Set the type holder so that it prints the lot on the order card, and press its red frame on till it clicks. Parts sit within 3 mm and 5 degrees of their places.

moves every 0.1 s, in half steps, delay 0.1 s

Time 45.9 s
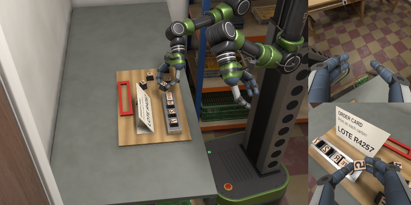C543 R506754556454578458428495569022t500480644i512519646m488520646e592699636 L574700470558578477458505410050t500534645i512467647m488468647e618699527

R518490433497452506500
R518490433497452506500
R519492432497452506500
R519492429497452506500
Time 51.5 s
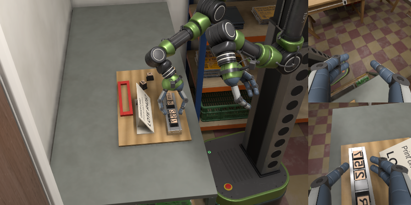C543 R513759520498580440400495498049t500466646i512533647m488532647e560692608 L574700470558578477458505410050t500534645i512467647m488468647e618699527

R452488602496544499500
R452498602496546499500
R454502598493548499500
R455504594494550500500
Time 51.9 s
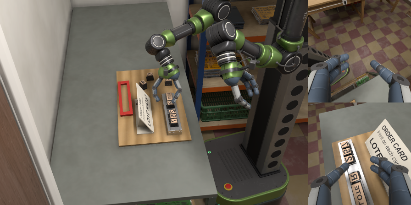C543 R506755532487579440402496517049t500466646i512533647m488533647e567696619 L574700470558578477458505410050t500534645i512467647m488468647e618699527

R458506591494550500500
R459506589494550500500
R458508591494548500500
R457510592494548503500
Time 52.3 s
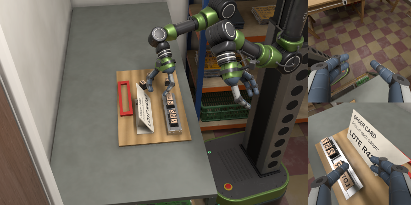C543 R498756549469577444411498546049t500466646i512533647m488533647e575698627 L574700470558578477458505410050t500534645i512467647m488468647e618699527

R454512595494548503500
R454514598494548503500
R452516599496546501500
R454518595497542503500
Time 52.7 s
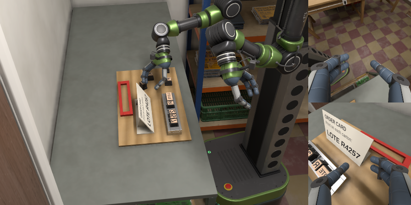C543 R491758562456575450424499565049t500466646i512533647m488533647e582699631 L574700470558578477458505410050t500534645i512467647m488468647e618699527

R462522578497532503500
R472524560499522501500
R485518535
R493510518
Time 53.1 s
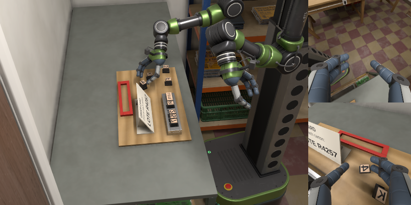C543 R483761577445573460441500581049t500466646i512533647m488533647e585699632 L574700470558578477458505410050t500534645i512467647m488468647e618699527

hold
hold
hold
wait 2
R503518497507502490500t500506500i500495500m500495500
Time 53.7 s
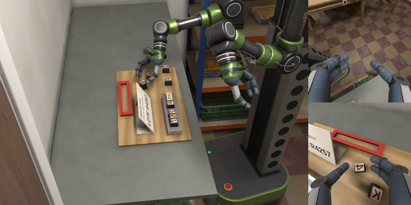C543 R482763580444573461443500582049t500466646i512533647m488533647e584699632 L574700470558578477458505410050t500534645i512467647m488468647e618699527

R501534496514502480500
R501540496514500480500t500506500i500495500m500495500
R501534499510500487500t500506500i500495500m500495500
R503524500t500506500i500495500m500495500
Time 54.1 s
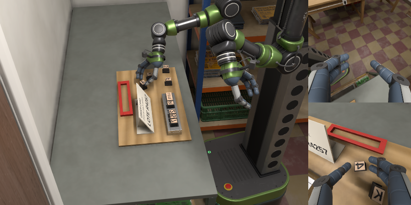C543 R482767579450579465443500582039t500472646i512529647m488528647e581699632 L574700470558578477458505410050t500534645i512467647m488468647e618699527

Rt500506500i500495500m500495500
Rt500506500i500495500m500495500
Rt500506500i500495500m500495500
Rt500501500i500495500m500495500
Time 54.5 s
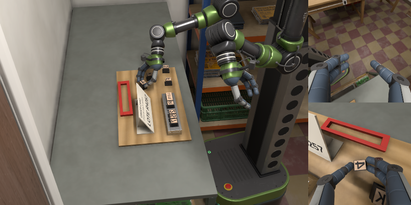C543 R482770579452581467443500582028t500478646i512524647m488523647e579699631 L574700470558578477458505410050t500534645i512467647m488468647e618699527

Rt500505498i500497499m500497499
Rt500514494i500491497m500491497
Rt500522491i500486495m500486495
Rt500522490i500484494m500483494
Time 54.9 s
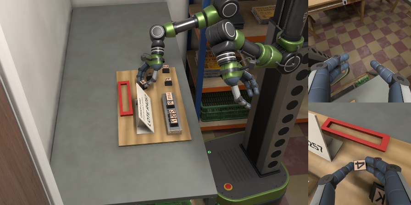C543 R482770579452581467443500582023t500481646i512521647m488521647e579699631 L574700470558578477458505410050t500534645i512467647m488468647e618699527

Ri500483494
R503488500
R503472500500498500500
R513456487500490503500
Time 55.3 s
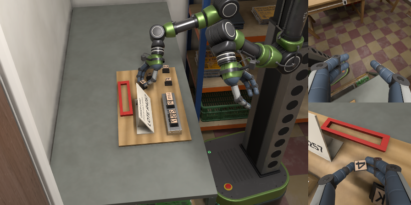C543 R482770579452581467443500582022t500482645i512521647m488521647e579699631 L574700470558578477458505410050t500534645i512467647m488468647e618699527

R530448462501476504500
R544450439500464506500
R552456425500456508500
R555466422499452510500
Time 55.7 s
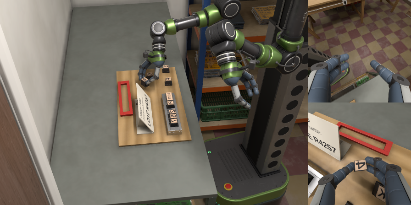C543 R484764576453581464438499578022t500482645i512521647m488521647e581699631 L574700470558578477458505410050t500534645i512467647m488468647e618699527

R555470422497448508500
R553472426497448508500
R551472429497448508500
R549474430497448508500
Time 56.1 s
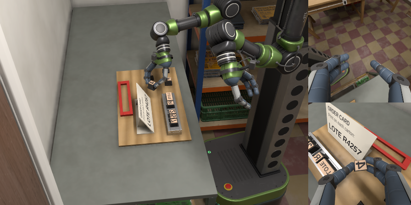C543 R493758563460578452419495559022t500482645i512521647m488521647e580699630 L574700470558578477458505410050t500534645i512467647m488468647e618699527

R551474429496448507500t500519492m500482493
R551476426494448509500
R553476423493448507500
R556482421493448507500
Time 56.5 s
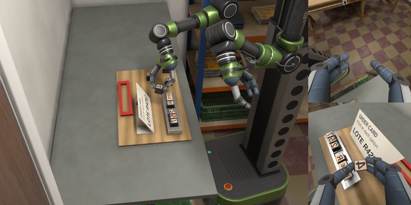C543 R502754550474575440405492531022t500482645i512521647m488521647e576699627 L574700470558578477458505410050t500534645i512467647m488468647e618699527

R558488416494450506500
R553502423496458504500
R542518440496468504500
R530524462496478501500
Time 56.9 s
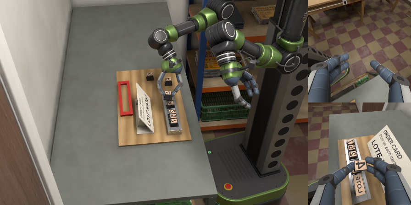C543 R511752536489573432401488504022t500482645i512521647m488521647e571697622 L574700470558578477457505410050t500534645i512467647m488468647e618699527

hold
R507508493
hold
hold
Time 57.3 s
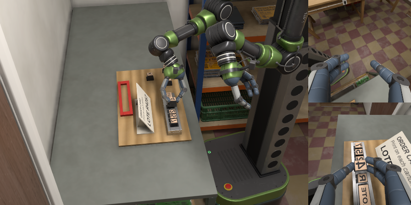C543 R514755531495571430401488495022t500482645i512521647m488521647e569696619 L574700470558578477458505410050t500534645i512467647m488468647e618699527

hold
R501498501
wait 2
R500514503501500501500
R499528504i500482493
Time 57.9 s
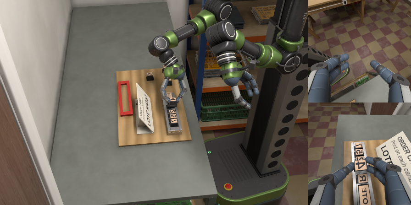C543 R514755531495571430401488495022t500482645i512521647m488521647e568696619 L574700470558578477458505410050t500534645i512467647m488468647e618699527

R496538504
R493538501
R493530499
R497522500500502500500
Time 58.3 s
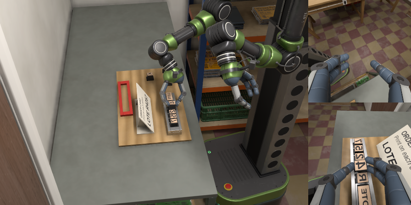C543 R513761531495572431401487495022t500482645i512521647m488521647e567696618 L574700470558578477458505410050t500534645i512467647m488468647e618699527

R503512506501502499500
R507508513504500499500
R504504510510500496500
R501502504514500491500
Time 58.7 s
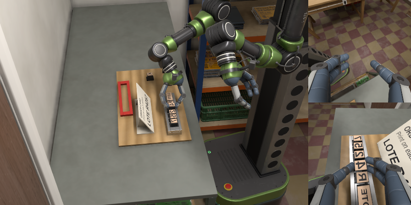C543 R513763532495573432401488495022t500482645i512521646m488521647e566696618 L574700470558578477458505410050t500534645i512467647m488468647e618699527

R500504500517500489500
R500506497517500489500
R499508496513500493500
R500508497
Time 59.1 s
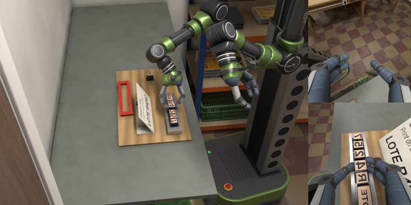C543 R513764531499578438400494494022t500482645i512521646m488521647e563694615 L574700470558578477458505410050t500534645i512467647m488468647e618699527

R500506500
hold
Rt500518493m500482493
hold
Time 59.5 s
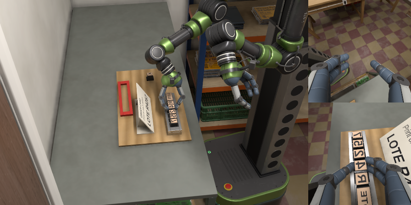C543 R513765531500580439400495494022t500482645i512521646m488521647e562694613 L574700470558578477457505410050t500534645i512467647m488468647e618699527

hold
hold
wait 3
Rt500510497i500491497m500491497
Rt500499500i500499500m500499500
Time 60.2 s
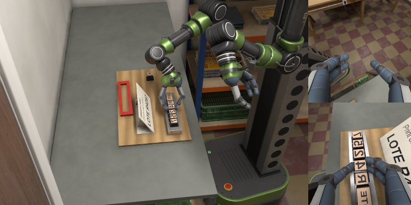C543 R513765531500580439400495494022t500482645i512521646m488521646e562694613 L574700470558578477458505410050t500534645i512467647m488468647e618699527

Rt500499500i500501500m500501500
Rt500498500i500503500m500503500
Rt500497500i500504500m500504500
Rt500494500i500505500m500505500
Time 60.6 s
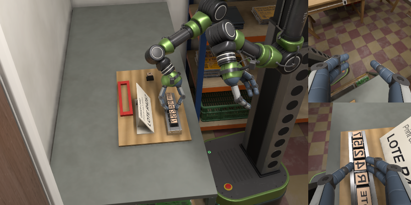C543 R513765531500580439400495494026t500479646i512523647m488523647e562694613 L574700470558578477458505410050t500534645i512467647m488468647e618699527

Rt500494500i500503500m500502500
Ri500501500
hold
hold
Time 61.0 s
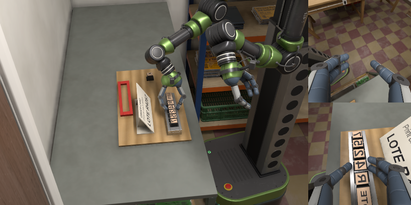C543 R513765531500580439400495494037t500473646i512527647m488527647e562694613 L574700470558578477458505410050t500534645i512467647m488468647e618699527

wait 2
R500476503t500492500i500508500m500508500
R500448503t500483500i500516500m500516500
R501412501t500478500i500522500m500522500
R501386501
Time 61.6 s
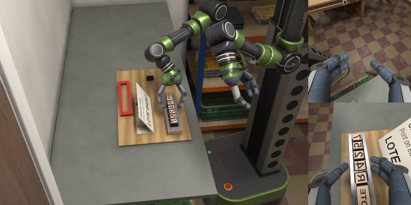C543 R513762531499580439400495494051t500465646i512533647m488533647e562694614 L574700470558578477458505410050t500534645i512467647m488468647e618699527

R496366501496496507500
R489360503493492516500
R479376504489486526500
R472402506486482534500
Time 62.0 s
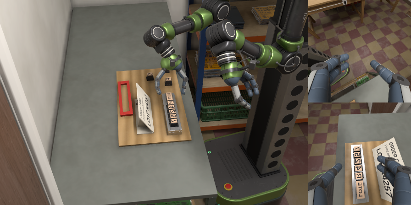C543 R512743531498579438401492493083t500449646i512549647m488549647e565695616 L574700470558578477458505410050t500534645i512467647m488468647e618699527

R466438506483478540500
R463468506483474543500
R465488507483472543500
R466496509486472542500
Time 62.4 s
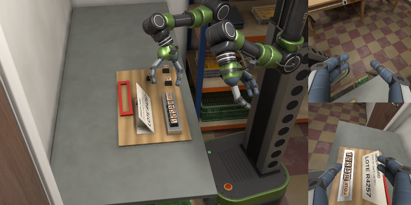C543 R506730532489571430407468482083t500449646i512550647m488550647e565695617 L574700470558578477458505410050t500534645i512467647m488468647e618699527

R466500509487472541500
R468500510489470542500
R470502510490470541500
R472500511492468542500
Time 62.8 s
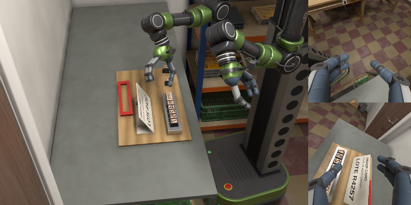C543 R500730533486563423421446471083t500449646i512550647m488550647e565695618 L574700470558578477458505410050t500534645i512467647m488468647e618699527

R472500511493468541500
R472500511496466541500
R475500511497466540500
R476500513499464538500
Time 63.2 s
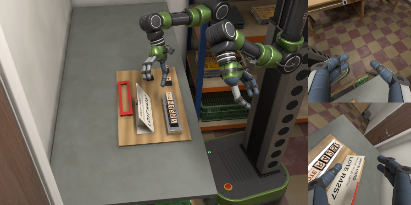C543 R495730534487556418441429460083t500449646i512550647m488550647e565695618 L574700470558578477458505410050t500534645i512467647m488468647e618699527

R476500513499464538500
R476498513502464538500
R477498514502464538500
R479498516503462537500
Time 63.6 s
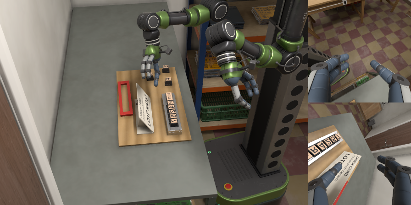C543 R491730536492554416467419451083t500449646i512550647m488550647e564695618 L574700470558578477458505410050t500534645i512467647m488468647e618699527

R479498516504462535500
R479498516504462535500
R479498518507462535500
R479498518509462534500
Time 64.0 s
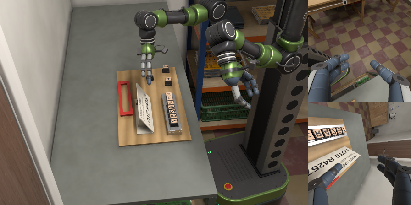C543 R487730538499555416494416446083t500449646i512550647m488550647e562694618 L574700470558578477458505410050t500534645i512467647m488468647e618699527

R480498520509460534500
R480498520510460532500
R480498520513460532500
R479498521513460532500
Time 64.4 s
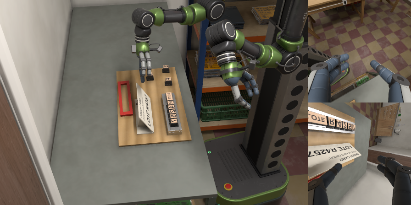C543 R484730541507559420522421443083t500449646i512550647m488550647e559694617 L574700470558578477458505410050t500534645i512467647m488468647e618699527

R479498521514460531500
R480496523514460531500
R479496524516460530500
R479496524519460530500
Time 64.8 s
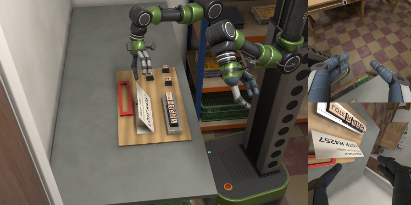C543 R481730545514567427548431445083t500449646i512550647m488550647e557693616 L574700470558578477458505410050t500534645i512467647m488468647e618699527

R477496526519460530500
R477496526520460528500
R477496526520460528500
R476498527521460527500
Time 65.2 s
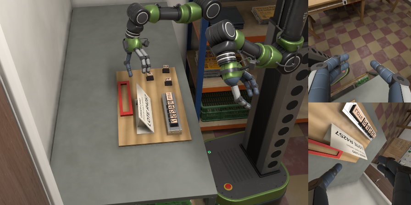C543 R477730549518577438569446452083t500449646i512550647m488550647e555692615 L574700470558578477458505410050t500534645i512467647m488468647e618699527

R476498527523460525500
R476498527523460525500
R475496528526462525500
R475496528526462525500
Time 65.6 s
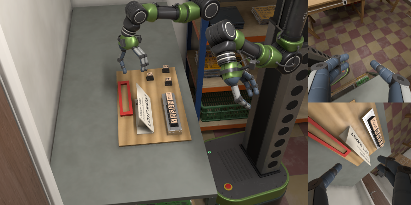C543 R473730553518586452585462464083t500449646i512550647m488550647e553691614 L574700470558578477458505410050t500534645i512467647m488468647e618699527

R472496528526462525500
R472498528527462524500
R472500528527462524500
R472508528528462522500
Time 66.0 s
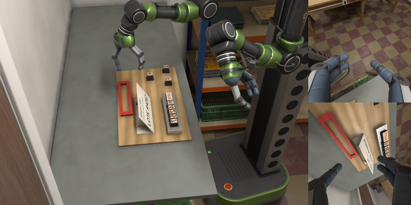C543 R468730558515594469595478479083t500449646i512550647m488550647e551690613 L574700470558578477458505410050t500534645i512467647m488468647e618699527

R472532528528462522500
R470560530530462521500
R472596528528466520500
R475620526526470520500
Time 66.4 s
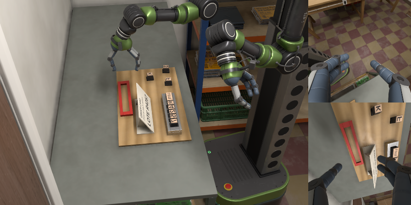C543 R463736563508599487600492498083t500449646i512550647m488550647e551689612 L574700470558578477458505410050t500534645i512467647m488468647e618699527

R480632520521476515500
R487630516514482511500
R494612509
R500590506
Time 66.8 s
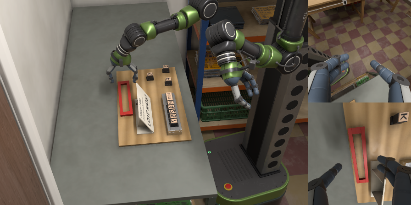C543 R459754566502600499600499510083t500449646i512550647m488550647e551689611 L574700470558578477457505410050t500534645i512467647m488468647e618699527

R503556503
R501528501
hold
hold
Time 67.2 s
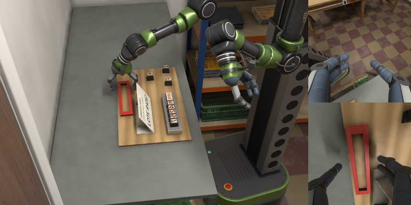C543 R459766566500600500599500512083t500449646i512550647m488550647e549688610 L574700470558578477458505410050t500534645i512467647m488468647e618699527

hold
hold
R503500500501500501500
hold
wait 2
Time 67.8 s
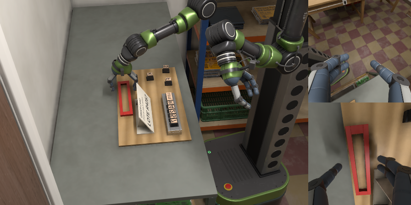C543 R459766566500600500599500512083t500449646i512550647m488550647e549688610 L574700470558578477458505410050t500534645i512467647m488468647e618699527

hold
hold
R503514500t500504500i500496500m500497500
R504530499497500500500t500505500i500495500m500496500
R504536499i500495500m500496500
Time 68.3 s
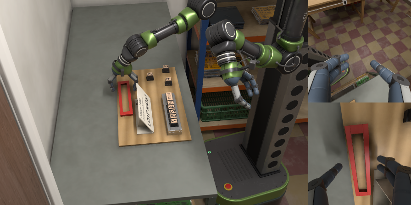C543 R459767566500600500599500512082t500450646i512549647m488549647e549688610 L574700470558578477458505410050t500534645i512467647m488468647e618699527

R504534501t500505500i500495500m500496500
R501524501t500505500i500495500m500496500
R501516501t500505500i500495500m500495500
Rt500505500i500495500m500495500
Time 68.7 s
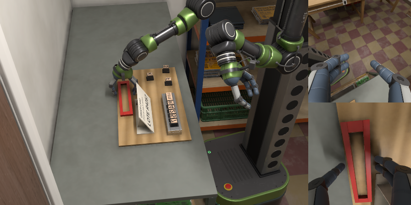C543 R459773566500600499599500512069t500457646i512542647m488544647e547687609 L574700470558578477458505410050t500534645i512467647m488468647e618699527

Rt500505500i500495500m500495500
Rt500505500i500495500m500495500
R501500501t500505500i500495500m500495500
Rt500505500i500495500m500495500
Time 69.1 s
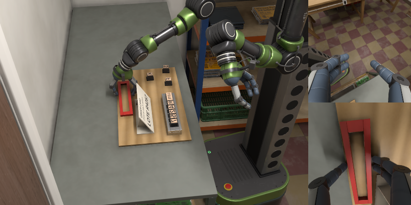C543 R459774566500600499599500512057t500463646i512537647m488538647e547686609 L574700470558578477458505410050t500534645i512467647m488468647e618699527

Rt500505500i500495500m500495500
Rt500500499i500499500m500495500
Rt500501500m500499500
R501490501t500519495i500486497m500487497
R501472501t500535487i500474493m500475493
R503442500t500542481i500466489m500467489
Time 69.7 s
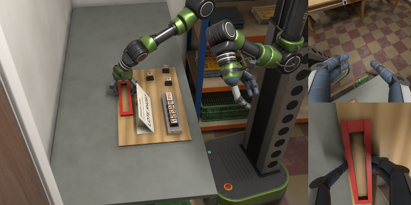C543 R459774566500600499599500512051t500466645i512535647m488535647e547686609 L574700470558578477458505410050t500534645i512467647m488468647e618699527

R507408499500500503500t500540482m500466489
R513382496i500464488m500465488
R521364493499502504500
R537364483499502504500
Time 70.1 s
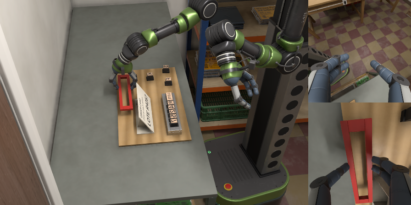C543 R460762565499600499599501512049t500469644i512535646m488535647e551689611 L574700470558578477458505410050t500534645i512467647m488468647e618699527

R561376470500502506500
R587400457500500506500
R609428444499500507500
R623454436499502507500
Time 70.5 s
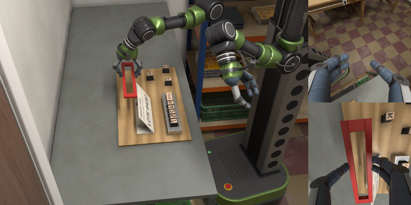C543 R467742561496600499599505511049t500468644i512535646m488535647e559692613 L574700470558578477458505410050t500534645i512467647m488468647e618699527

R633476432499502507500
R634492430499502507500
R634504430
R631518433499502504500
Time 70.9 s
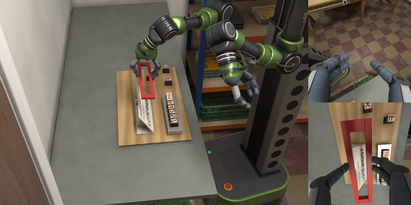C543 R487736550491600498599509510049t500468644i512535646m488535647e570696614 L574700470558578477458505410050t500534645i512467647m488468647e618699527

R627536434499500504500
R607562446497500506500
R578588461499500504500
R547598479499500504500
